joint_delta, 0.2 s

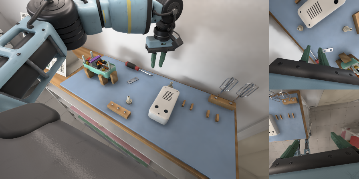R joints 153 62 -91 103 -64 115 -133, 417 -350 297, -1 0 -100, 0 -100 0, 110. L joints 133 18 -101 68 -73 91 -95, 601 113 146, -1 0 -100, -59 81 1, 27. Torso joints 404. Base. Head 25 48. Camera 186 33 427, 61 28 -74, 42 -91 0

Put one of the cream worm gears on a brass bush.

L466410508415484488428500 B500500500 E499500
